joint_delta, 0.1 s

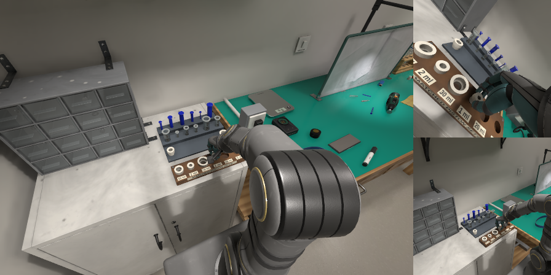R joints 17 -6 -5 138 44 16 -60, 410 -86 44, 1 -2 -100, 100 0 1, 15, tips 13 27 104, 20 55 105, 6 55 105. Torso joints 537. Base. Head -24 46. Camera 13 126 603, 63 -28 -72, -41 -91 0

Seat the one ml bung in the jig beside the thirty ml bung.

R495503496504517495483485t501506498i500497499m500497499 B500500500
